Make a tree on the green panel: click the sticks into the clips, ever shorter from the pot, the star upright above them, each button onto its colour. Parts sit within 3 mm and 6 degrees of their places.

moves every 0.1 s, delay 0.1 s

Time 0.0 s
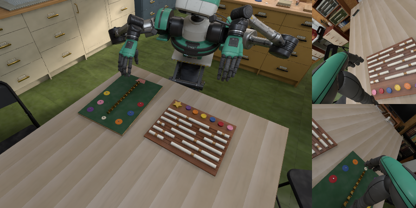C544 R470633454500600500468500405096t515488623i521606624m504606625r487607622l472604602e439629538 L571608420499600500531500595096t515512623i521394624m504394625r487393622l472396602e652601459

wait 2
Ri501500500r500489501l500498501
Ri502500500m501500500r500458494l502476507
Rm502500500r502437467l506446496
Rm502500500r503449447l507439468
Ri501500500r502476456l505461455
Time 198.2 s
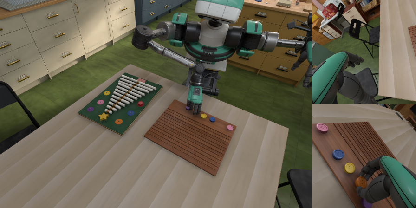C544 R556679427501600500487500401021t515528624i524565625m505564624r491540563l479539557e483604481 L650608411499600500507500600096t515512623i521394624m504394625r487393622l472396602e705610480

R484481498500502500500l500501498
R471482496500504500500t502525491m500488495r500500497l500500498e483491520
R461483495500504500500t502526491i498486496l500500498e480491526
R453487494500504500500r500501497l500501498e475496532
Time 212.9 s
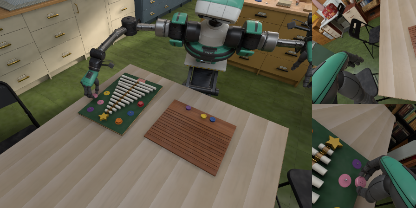C544 R414674449500600500453500412021t515529624i525566625m506564625r490543556l478542551e458616548 L650608411499600500507500600096t515512623i521394624m504394625r487393622l472396602e705610480

R500500500t502518494i497489496m500491496
R504501499
R511502496501501500500
R516502493i498490497m500492497
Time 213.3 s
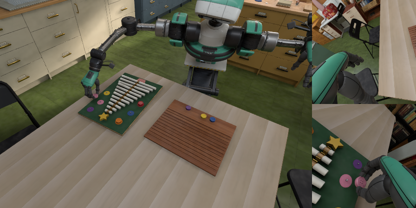C544 R415674449500600500453500412022t516528624i524566625m506564625r490543556l478542551e458616548 L650608411499600500507500600096t515512623i521394624m504394625r487393622l472396602e705610480

R518502492
R514506494501500499500
R506514498
R501516499
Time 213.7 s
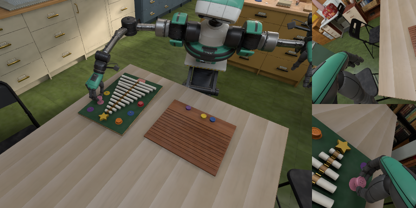C544 R421676446500600502452501412022t516528624i523566625m506564625r490543556l478542551e458616547 L650608411499600500507500600096t515512623i521394624m504394625r487393622l472396602e705610480

R498512499
R498507500
R499505501t500519494
R501505501
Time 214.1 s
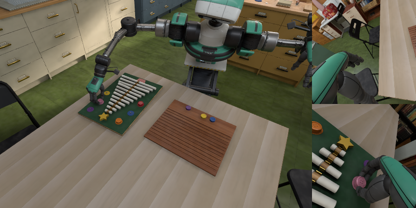C544 R421681446500600502452502412022t516528624i523566625m506564625r490543556l478542551e458617545 L650608411499600500507500600096t515512623i521394624m504394625r487393622l472396602e705610480

R501506500
R500507500t501522493i498488496m500491496
Rt502524492i498487496m500489496
Rt502528490i498486496m500488495
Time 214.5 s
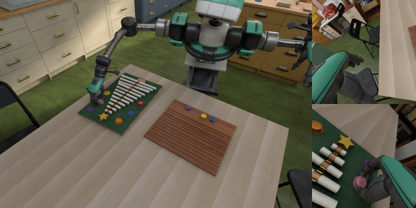C544 R421682446500600501452501412021t515528624i523565625m506564624r490543556l478542551e458617545 L650608411499600500507500600096t515512623i521394624m504394625r487393622l472396602e705610480

Ri498487496
hold
R500504501t501514496i499493498m500494498
R500502501t500500499i499500500m499500500
R500501501t500499500i500501500m500501500
Rt500499500i500502500m500502500
R500500501t500499500i500502500m501502500
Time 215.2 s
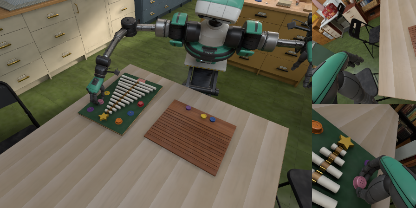C544 R421682446500600502452501412025t515526624i523567625m506565625r490543556l478542551e458617545 L650608411499600500507500600096t515512623i521394624m504394625r487393622l472396602e705610480

R500498501t500498500i500502500m500503500
R500494500t500494500i500507500m500508500r500498504l501498502
R501489500i500508500r500499503l500499503
R505485499i500504500r500498507l501498506
R512482498500499500500t500499500i500499500r500500504l500499504
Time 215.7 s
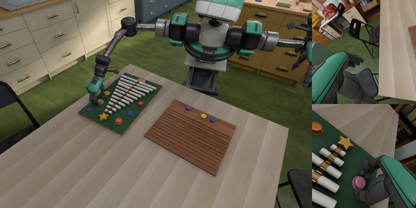C544 R421680446500600502452502412037t515521624i524574625m506572625r490542558l478540553e458617546 L650608411499600500507500600096t515512623i521394624m504394625r487393622l472396602e705610480

R523482496500498500500m500500501r500500504
R535484493500497500500r500500502l500500502
R545488491500496500500r500500502l501499502
R550490490500496500500l500500502
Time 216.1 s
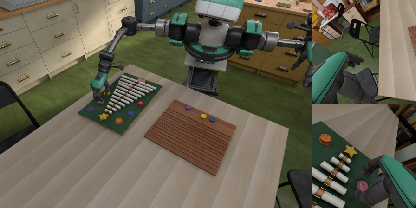C544 R430673444500600501454501411038t515520624i524573625m506574625r490541563l478539557e458616548 L650608411499600500507500600096t515512623i521394624m504394625r487393622l472396602e705610480

R553492490500497500500r500499501l500500502
R553493490500497500500r500499501l500500501
R553495490500496499500
R553495490500496499500r500500501
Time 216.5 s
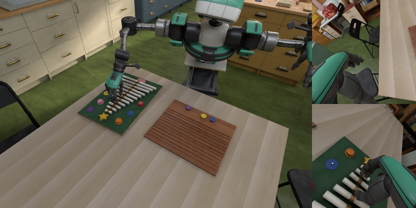C544 R452669440499600501458501409038t515520624i524573625m506574625r490541565l478539560e458616546 L650608411499600500507500600096t515512623i521394624m504394625r487393622l472396602e705610480

R553496490501497499500
R554497490501497500500e497493477
R554498490500496500500e499491474
R553497490500496500500e500491472
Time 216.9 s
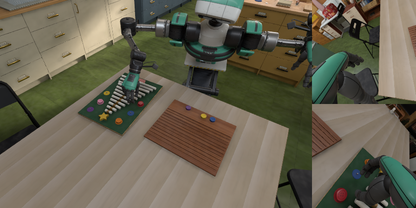C544 R475668435500600501463501407038t515520624i524573625m506573625r490541566l478539560e457614539 L650608411499600500507500600096t515512623i521394624m504394625r487393622l472396602e705610480

R553499490500496499500e502492468
R553499490500497499500e504492464
R553499490500497500500e507492460
R553500490500497500500e510492458
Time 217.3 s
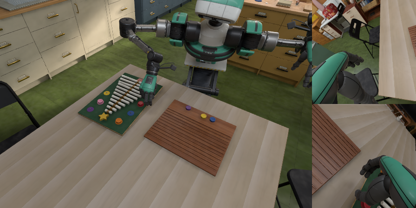C544 R497667431500600501468501405038t515520624i524573625m506573625r490541566l478539560e458610525 L650608411499600500507500600096t515512623i521394624m504394625r487393622l472396602e705610480

R553499489500496500500e513492457
R553500490500496500500e517492456
R553501490500497499500e521492456
R553501490500497499500
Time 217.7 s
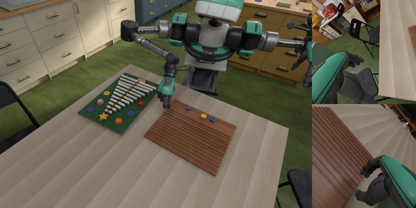C544 R520667426499600501473501404038t515520624i524573625m506573625r490541566l478539560e464607507 L650608411499600500507500600096t515512623i521394624m504394625r487393622l472396602e705610480

R553502490500496500500
R553502490500496500500
R553502490500497500500e532498462
R553504490500497500500e536498464
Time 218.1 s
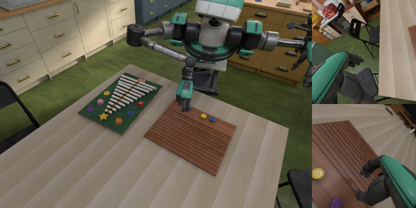C544 R543667421500600501478501403038t515520624i524573625m506573625r490541566l478539560e475606489 L650608411499600500506500600096t515512623i521394624m504394625r487393622l472396602e705610480

R552505490499496500500e537501468
R550505491499496499500e537503472
R544506492499497499500e534504477
R536508493500497500500e530507482
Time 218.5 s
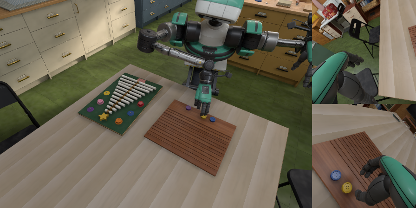C544 R565669417500600501483501402038t515520624i524573625m506573625r490541566l478539560e491606474 L650608411499600500506500600096t515512623i521394624m504394625r487393622l472396602e705610480

R525508495e521505489
R515508497499498499500
R507505499
R502502500
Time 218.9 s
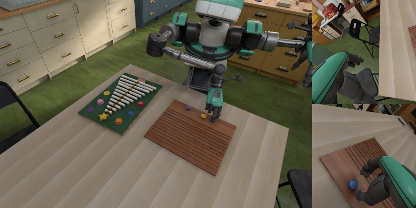C544 R576673414500600501486501401038t515520624i524573625m506573625r490541566l478539560e501608469 L650608411499600500507500600096t515512623i521394624m504394625r487393622l472396602e705610480

R500500500
hold
hold
R499508500i500501501
